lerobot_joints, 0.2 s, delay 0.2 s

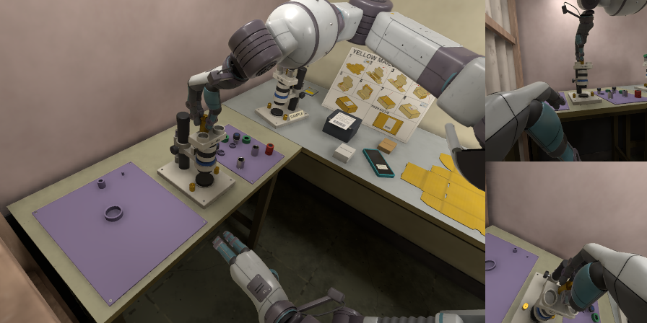R joints 126 51 -96 123 56 -90 96, 692 -177 232, 1 1 -100, 92 -39 1, 15, tips 18 40 153, 34 70 153, 8 82 155. L joints 1 12 -12 141 28 -42 10, 458 18 30, 32 -60 -73, -89 9 -46, 119, tips 21 14 152, 30 -130 154, 6 -130 154. Torso joints 420. Base. Camera 402 366 636, 22 -72 -65, -91 -39 13
{"right_j1.pos": 126.1, "right_j2.pos": 51.0, "right_j3.pos": -96.4, "right_j4.pos": 123.1, "right_j5.pos": 56.2, "right_j6.pos": -89.9, "right_j7.pos": 96.4, "right_grip.pos": 13, "right_thumb_x.pos": 18.4, "right_thumb_y.pos": 40.5, "right_thumb_z.pos": 152.8, "right_index_x.pos": 33.8, "right_index_y.pos": 70.0, "right_index_z.pos": 153.1, "right_middle_x.pos": 7.8, "right_middle_y.pos": 81.6, "right_middle_z.pos": 155.2, "left_j1.pos": 0.7, "left_j2.pos": 12.3, "left_j3.pos": -11.7, "left_j4.pos": 141.0, "left_j5.pos": 28.3, "left_j6.pos": -42.2, "left_j7.pos": 9.5, "left_grip.pos": 100, "left_thumb_x.pos": 21.4, "left_thumb_y.pos": 13.5, "left_thumb_z.pos": 151.9, "left_index_x.pos": 29.9, "left_index_y.pos": -129.7, "left_index_z.pos": 153.6, "left_middle_x.pos": 5.8, "left_middle_y.pos": -130.2, "left_middle_z.pos": 154.5, "t1.pos": 420.3, "forward.pos": 0.0, "left.pos": 0.0, "turn_left.pos": 0.0}

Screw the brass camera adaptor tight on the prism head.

{"right_j1.pos": 126.8, "right_j2.pos": 50.9, "right_j3.pos": -95.6, "right_j4.pos": 123.1, "right_j5.pos": 57.4, "right_j6.pos": -90.9, "right_j7.pos": 96.2, "right_grip.pos": 28, "right_thumb_x.pos": 20.0, "right_thumb_y.pos": 29.9, "right_thumb_z.pos": 152.8, "right_index_x.pos": 33.9, "right_index_y.pos": 85.6, "right_index_z.pos": 154.2, "right_middle_x.pos": 8.2, "right_middle_y.pos": 89.5, "right_middle_z.pos": 154.3, "left_j1.pos": 0.7, "left_j2.pos": 12.3, "left_j3.pos": -11.7, "left_j4.pos": 141.0, "left_j5.pos": 28.3, "left_j6.pos": -42.2, "left_j7.pos": 9.5, "left_grip.pos": 100, "left_thumb_x.pos": 21.3, "left_thumb_y.pos": 13.5, "left_thumb_z.pos": 151.9, "left_index_x.pos": 30.0, "left_index_y.pos": -129.6, "left_index_z.pos": 153.6, "left_middle_x.pos": 5.8, "left_middle_y.pos": -130.1, "left_middle_z.pos": 154.5, "t1.pos": 420.3, "forward.pos": 0.1, "left.pos": 0.1, "turn_left.pos": 0.0}
